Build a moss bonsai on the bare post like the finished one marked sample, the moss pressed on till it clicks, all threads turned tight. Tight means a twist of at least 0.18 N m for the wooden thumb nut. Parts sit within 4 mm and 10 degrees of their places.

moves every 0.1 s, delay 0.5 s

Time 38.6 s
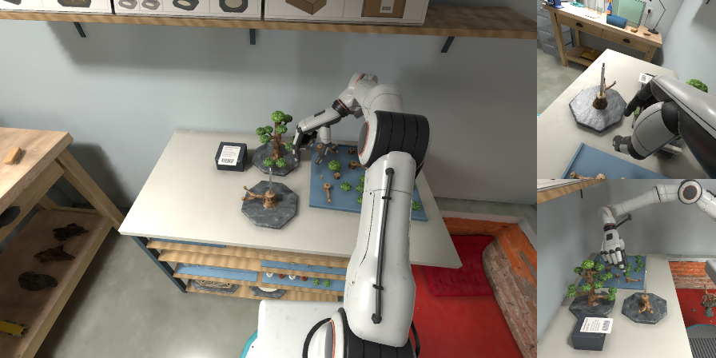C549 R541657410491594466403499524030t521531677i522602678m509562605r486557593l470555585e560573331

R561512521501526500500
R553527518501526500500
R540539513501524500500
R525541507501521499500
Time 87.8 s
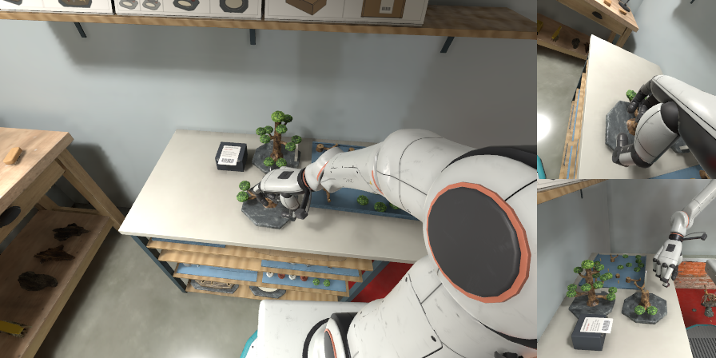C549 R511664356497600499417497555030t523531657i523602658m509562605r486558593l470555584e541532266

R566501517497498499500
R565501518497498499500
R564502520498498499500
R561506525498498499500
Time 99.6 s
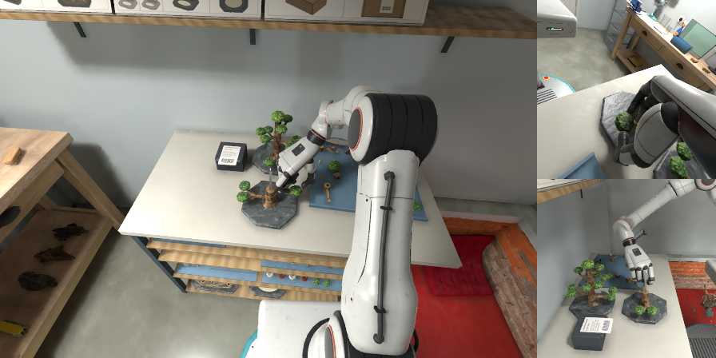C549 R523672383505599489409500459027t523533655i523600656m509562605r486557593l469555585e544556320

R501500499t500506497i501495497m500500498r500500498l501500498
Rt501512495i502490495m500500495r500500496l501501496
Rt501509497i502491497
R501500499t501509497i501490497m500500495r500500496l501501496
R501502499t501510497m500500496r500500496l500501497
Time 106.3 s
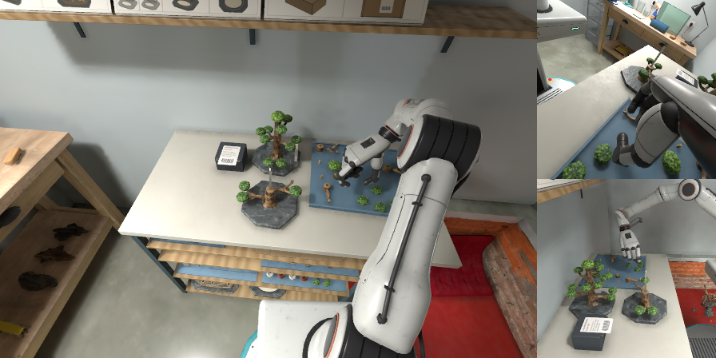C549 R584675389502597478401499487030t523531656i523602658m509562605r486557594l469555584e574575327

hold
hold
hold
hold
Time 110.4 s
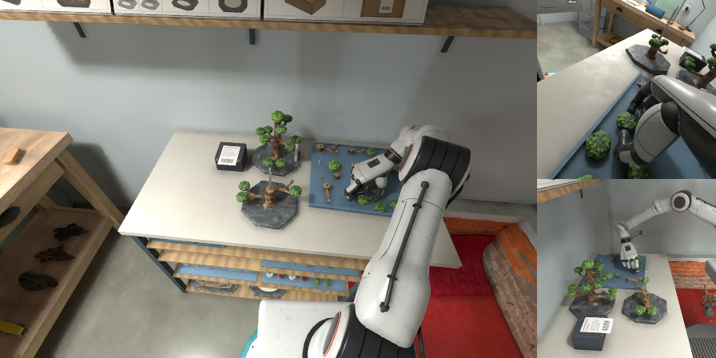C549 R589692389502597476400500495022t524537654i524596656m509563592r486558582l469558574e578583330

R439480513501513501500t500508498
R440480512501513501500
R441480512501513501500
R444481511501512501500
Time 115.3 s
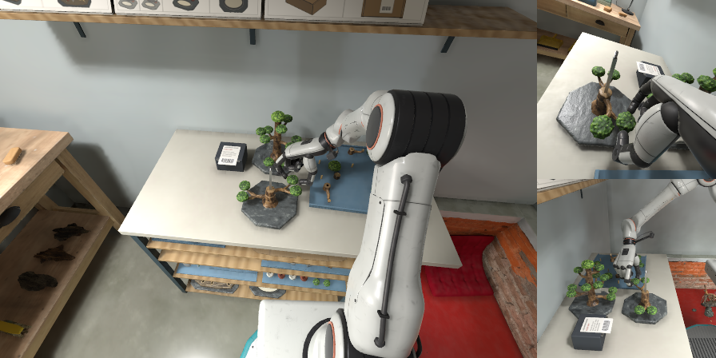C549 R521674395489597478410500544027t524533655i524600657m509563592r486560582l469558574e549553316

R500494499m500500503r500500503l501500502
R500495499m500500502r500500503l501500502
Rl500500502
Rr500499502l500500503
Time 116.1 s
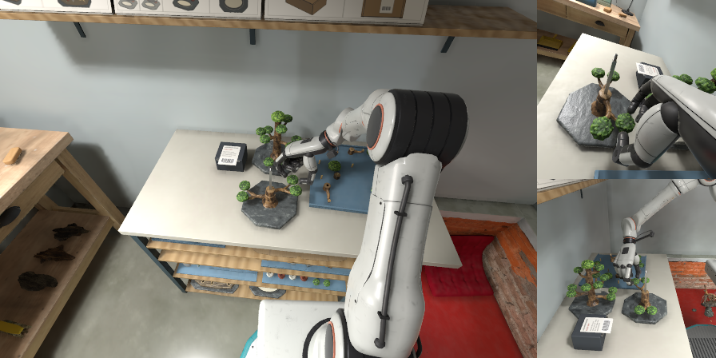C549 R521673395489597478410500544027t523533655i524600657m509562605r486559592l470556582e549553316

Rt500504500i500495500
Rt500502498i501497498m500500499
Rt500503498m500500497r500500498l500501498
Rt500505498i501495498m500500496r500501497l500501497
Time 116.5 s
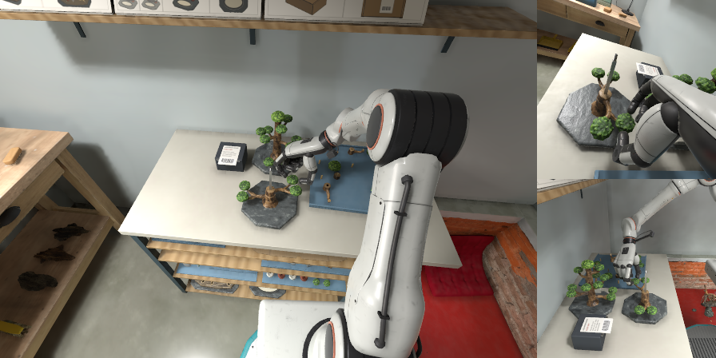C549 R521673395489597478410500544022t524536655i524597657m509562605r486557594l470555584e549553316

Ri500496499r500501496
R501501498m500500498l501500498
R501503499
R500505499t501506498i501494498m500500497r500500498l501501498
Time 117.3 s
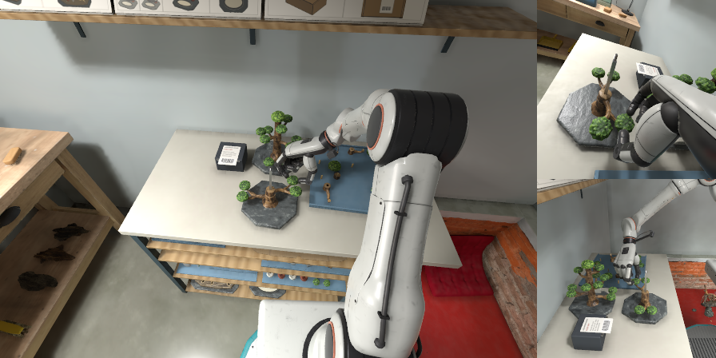C549 R521673395489597478410500544020t524537655i524594656m509562601r486558590l470556581e549553316

R500512497
R501513497t500510498i501490498r499500498l500500499
R501515497
Rm500500498l501500498
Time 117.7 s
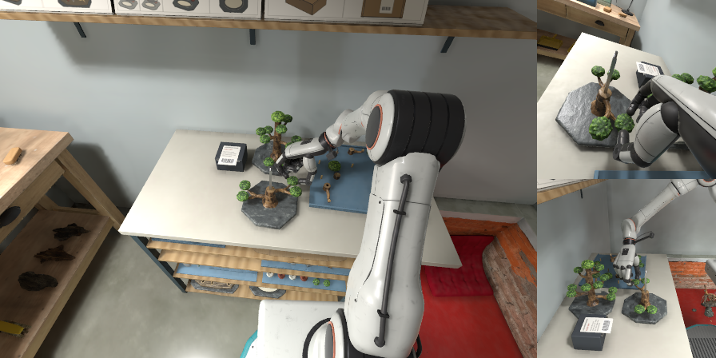C549 R521674396489597478410499544020t524537654i524594655m509562598r486559587l470557579e549554317

hold
hold
hold
hold
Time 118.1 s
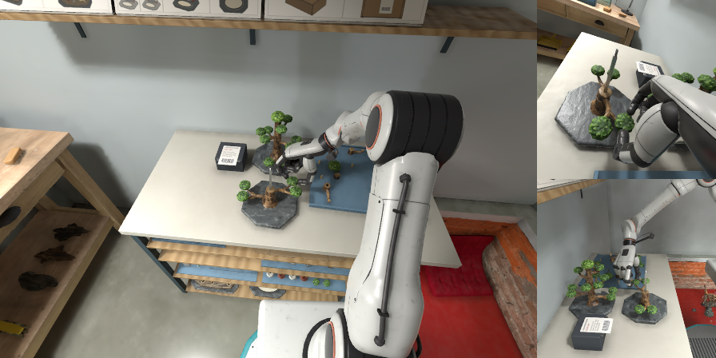C549 R521675396488597479410499544021t524536654i525593654m509563596r486559585l469557578e549554318

R501506496i501491499r500501499
R501501496t500505499i500496499
R501501497t500499500i500499500r500500501l500500501
R501502497t500498499i500501499r500499501l500500501
Rt500497500i500502500l501500500
Rl500500499
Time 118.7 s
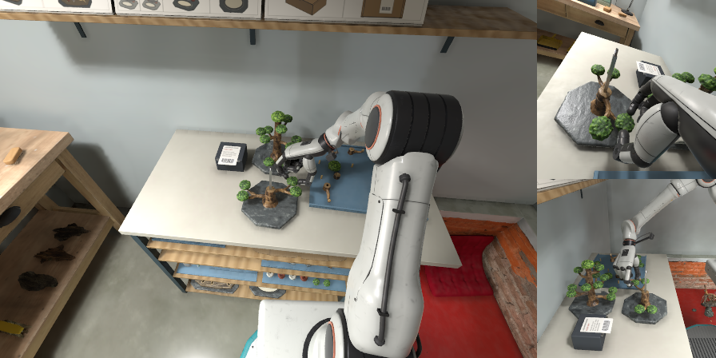C549 R521675396489597479410499544021t524536654i524593655m509563595r486558585l470557576e549554317

Rt500498500
Ri500501500
Rl501500500
hold
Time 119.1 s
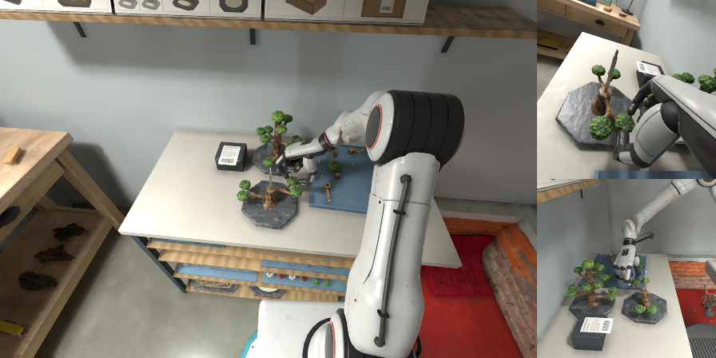C549 R521675395489597478410500544023t524535653i524595654m509563595r486558585l469557577e549554317

hold
Rt500505501i499499502m500499511r500499509l501498508
Rt501507501i500498502
Rt500506501i500497502
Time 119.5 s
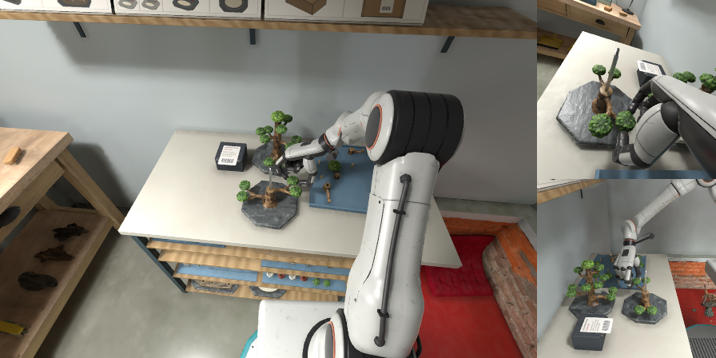C549 R521675395489597478410500544026t524533653i524597654m509563595r486558585l469557576e549554317

R500499499t500501500i500499500
Rt500502499i500498499m500500497r500501497l500501498
Rm500499495r500500496l501500496
Rt501504499i501497499r500500496l501501496
Rm500500495r500500496l501501496
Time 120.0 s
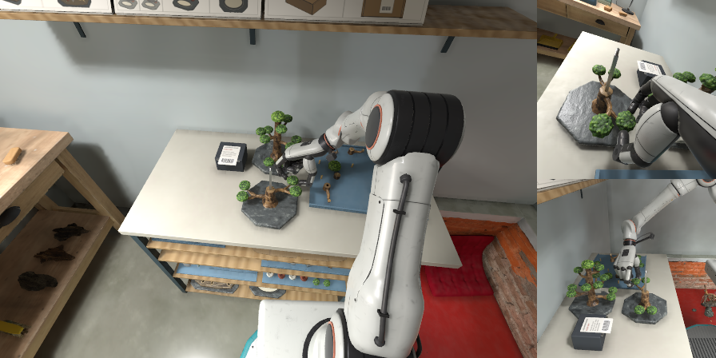C549 R521675395489597478410500544021t524536655i524597656m509561605r486557593l470555584e549554317

Rm500500496r500500496l500501497
R500499499i500497499m500500496r500501496l500501497
R500498499m500501497r500501497l500501498
R500496499
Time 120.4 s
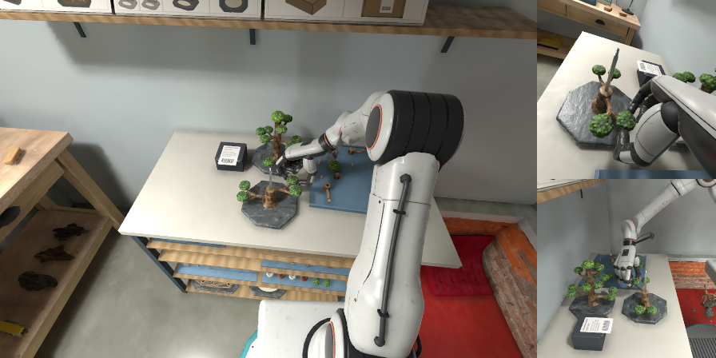C549 R521675395489597478410500544021t523536654i524596656m509561601r486557590l470555581e549554317

R500495500m500501498r499502498l500501499
R500494500
R500494500
R500494500
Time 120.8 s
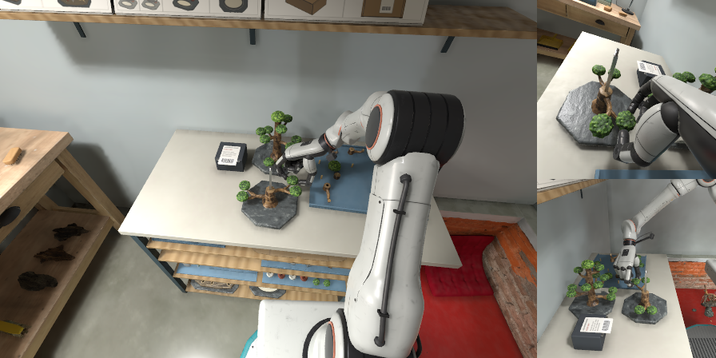C549 R521675395489597478410500544021t524537654i524596656m509561596r486558586l470557577e549554317

R500495500
R500496499
hold
hold
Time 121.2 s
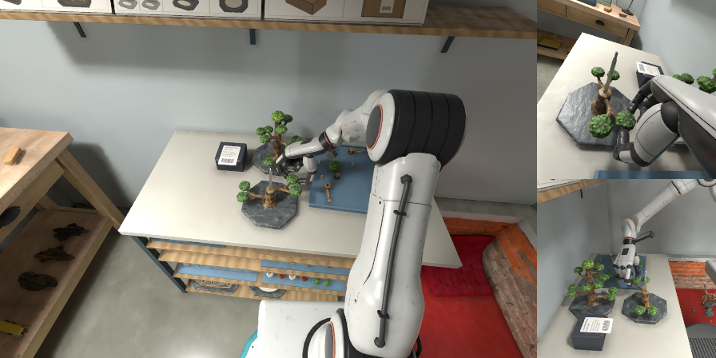C549 R521673395489597478410500544021t524537654i524596656m509562594r485559584l469558576e549553316

R501499500t500502500
R501504500t500501500i500499500
R501509499t500499500i500501500
R500505499
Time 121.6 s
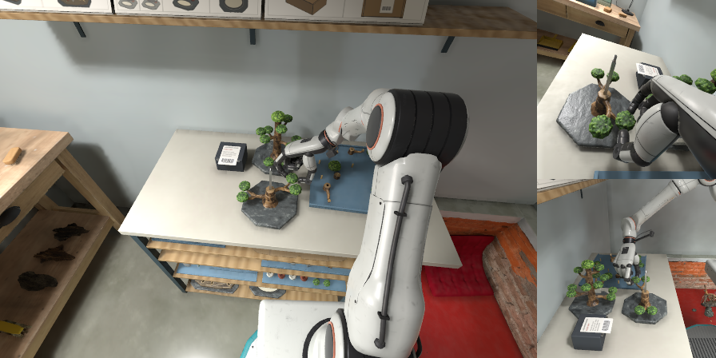C549 R521672395489597478410500544021t524537655i524597657m509562594r485559584l469558576e549553315

R500496499t500498500i500502500
R500487499t500498500i500503500
R500483499t500496500i500504500
R502486500t495493508i498507508m500500505r500500503l500498503
R502493500t497495507m500499508r500501504l501498505
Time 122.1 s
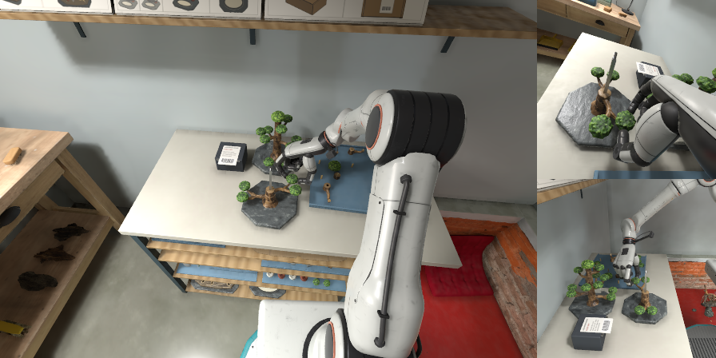C549 R521675395489597478410500544022t524536655i524597657m509562594r485559584l469558576e549554317

R502497500500500500500t497497505m500500508r500501505l501498505
Rt499499502m500500506r500500503l501499505
Rr500500503l500500503
Rm500500502r500499502l500500502
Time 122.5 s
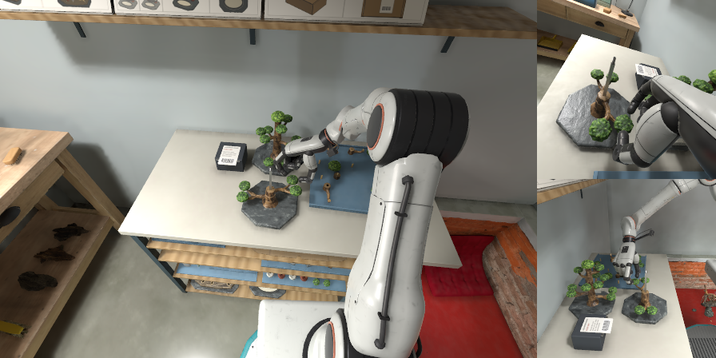C549 R521669396489597478410500544029t523532656i523602659m509562595r485559585l469558577e549552314

Rt501499501i500500501r500499502l501500501
Rt502495504i499505505l501500501
Rt503484511i498519512r500499501
Rt502471513i499533512r500499501
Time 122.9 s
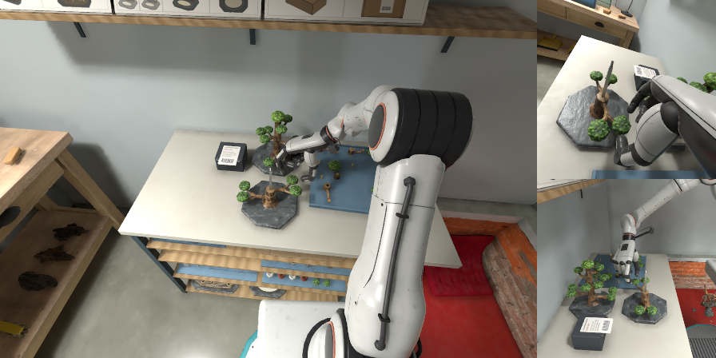C549 R521668396489597478410500544034t520528663i522606665m509562604r486560590l469556583e549552314

Rt499469509i501534505m500500501r500499501
Rt496474501r500499501
Rt501487499i501508498r500499501
Rt501492498
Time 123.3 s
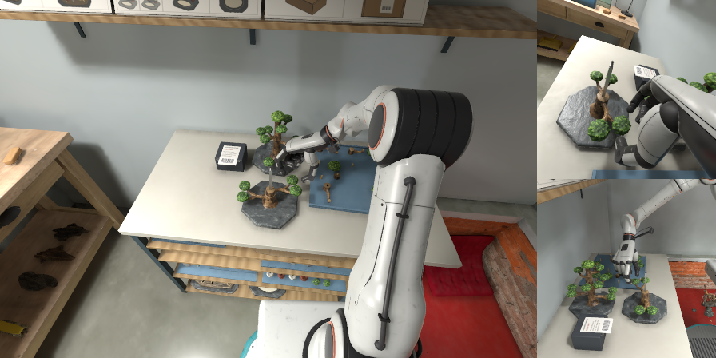C549 R521668396489597478410500544045t522522668i520614671m509562605r486559592l470556584e549552314

hold
hold
hold
hold
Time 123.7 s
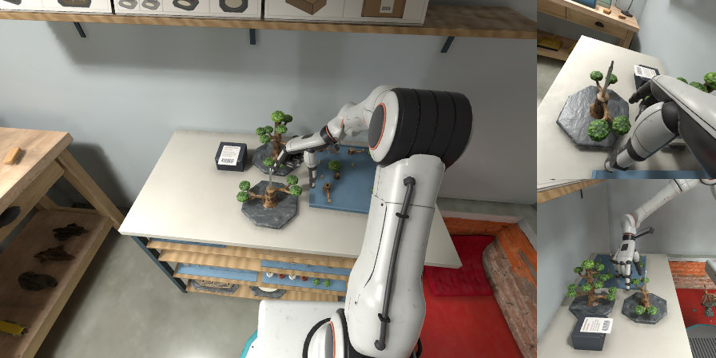C549 R521668396489597478410500544096t520487676i521647676m509562606r486557593l470556584e549552314

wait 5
R514499498500505500500t500510502i500490502
R528500498499510501500t500516502i500484502
R540500506498514502500t499516501i500484501
R545503516498516501500t499511500i500489500
R542505527498517501500t500510500i500490500
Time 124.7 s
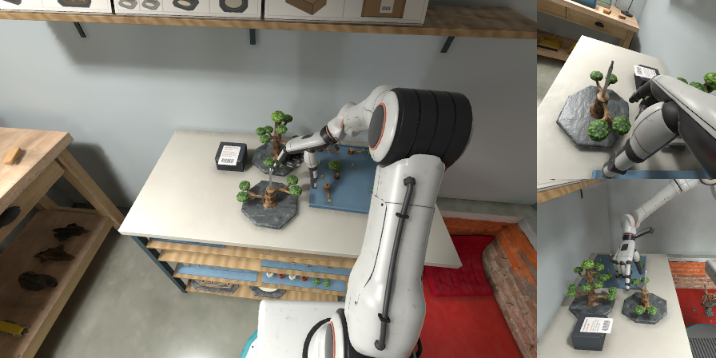C549 R521668396489597478410500544100t522484675i521648676m509562606r486557594l470556584e549552314

R535505535498518501500t500512500i500488500
R527505542499518501500t500511500i500489500
R521506546500518501500t500510500i500489500
R518506548500518501500t500509500i500488500
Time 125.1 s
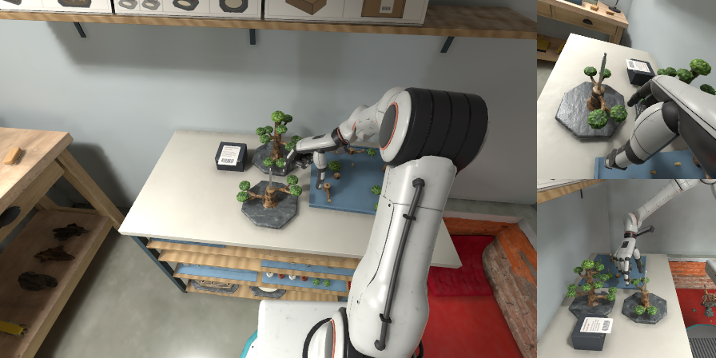C549 R534669398484596478419500558075t521500677i521631678m509562606r486557594l470556584e556552314

R518506548500518501500t500509500i500488500
R517506548501519502500t500509500i500489500
R517506548501519502500t500510500i500494500
R516505548501519501500t500499500i500498500
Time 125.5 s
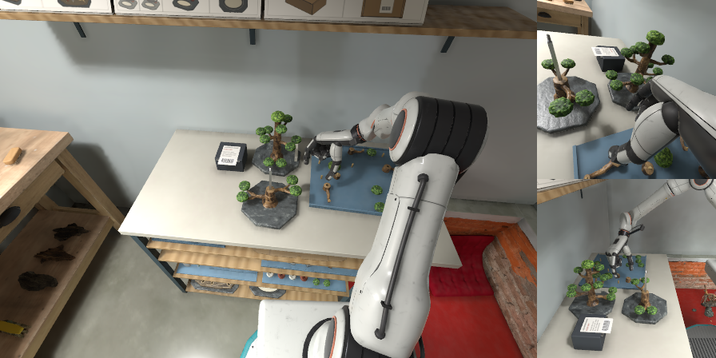C549 R547671415476595480437500578055t521513677i521617678m509562606r486557594l470556584e562561321

R515505547502518501500t500503499i500494499m500500498r500500499l500500499
R513504539502515501500t500502500i500499500m499500500r500500501l501500500
R509503528502512501500t500506500r500500501
R504501516503507500500t500501500i500501500m500500501r500500501l500500501
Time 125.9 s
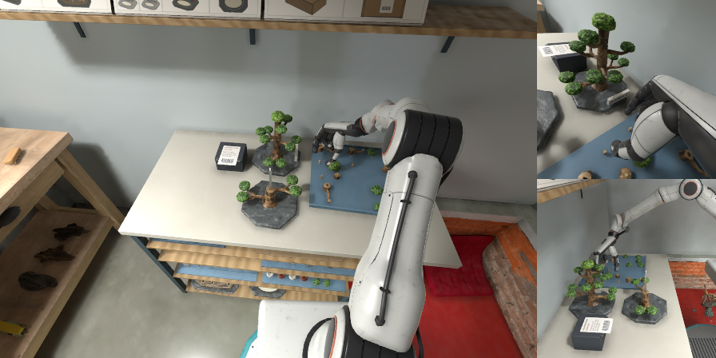C549 R555674436468593485460501592037t521524677i521603678m509562606r486557594l470556584e565573330

Rt500505499i500495499m500500499r500500498l500500499
Rt500502500i499500500m500501500r500500499l500499500
Rl501500500
Rm500500501r500500501l500500501
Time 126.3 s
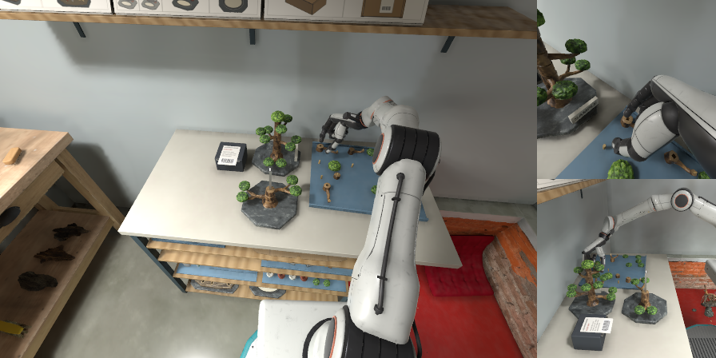C549 R561677455462592492483502598031t521528677i522600678m509562605r486557594l470556584e566585336

hold
hold
R499498499
hold
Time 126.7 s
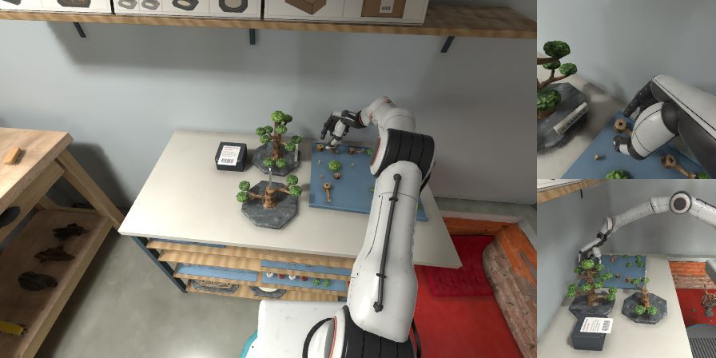C549 R561677458462592495486500599027t521532676i522600678m509562605r486557593l470555584e566585336

hold
hold
R498504503
R496510508
R494517510
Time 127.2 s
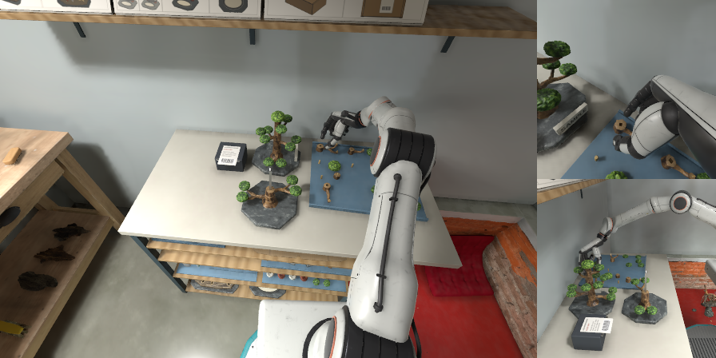C549 R561677458462592496487499599028t521532677i521601678m509562605r486557594l469555585e566585336

R495519509
R497517505501501501500
R499515501
R500511499
R500507499
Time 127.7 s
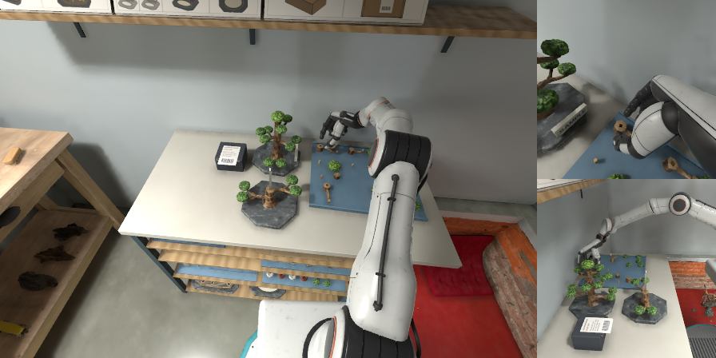C549 R560680461462592495486500599028t521532677i521601678m509562605r486557594l469555585e566590338

hold
hold
hold
Rt500503500i500496500
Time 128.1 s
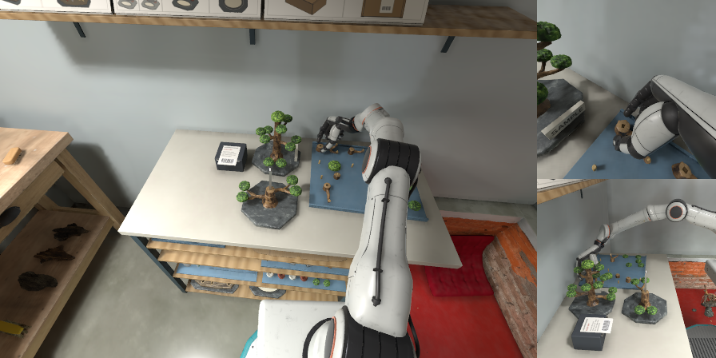C549 R559688463461592496487499599028t521532677i521601678m509562605r486557594l469555585e566596340

Rt500506500i500494500
Ri500494500
Rt500505500i500493500
Rt500504500i500494500
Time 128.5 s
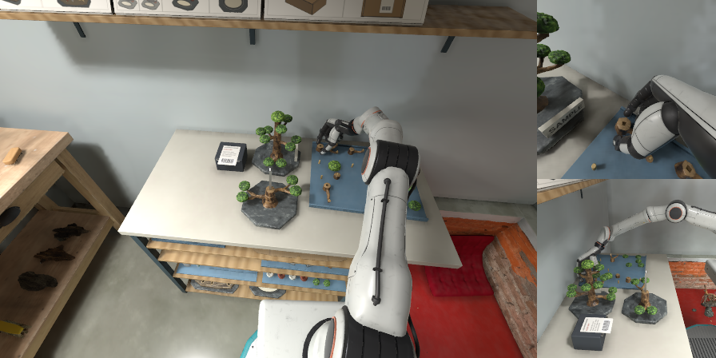C549 R559689463461592496487499599028t521532677i521601678m509562605r486557594l469555585e566596340

Rt500504500i500493500
Rt500504500i501493500
Rt500501500i500497500
Rt500505499i500494498m500500499r500500499l501500499
Rt501510497i501490496m500500496r500500496l501500496
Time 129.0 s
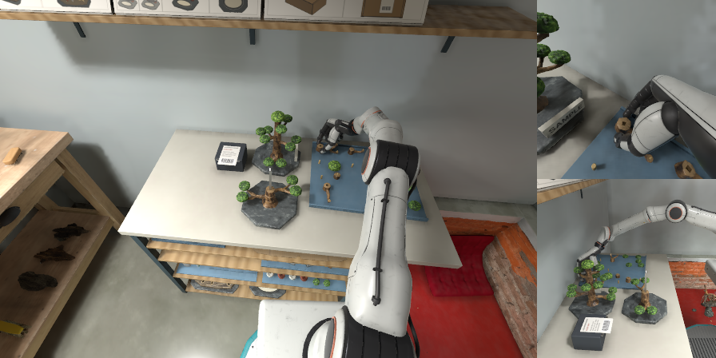C549 R559689463461592496487499599018t521538677i522594679m509561605r486557594l469555585e566596340

Rt501513496i502487495m500499495
Ri502487496m500500495r500500496l501501496
Rt500513497i502487497m500500495r500500496l501501496
Rm500500495r500500496
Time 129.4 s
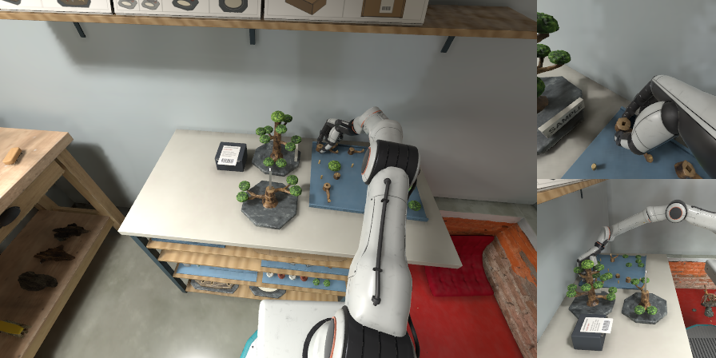C549 R559689463461592496487499599015t522540677i522590679m509561605r486557594l469555585e566596340

Rm500500496r500501496l500501497
Rm500500496r500501496l500501497
R500495499m500500496r500501496l500501497
R500491499
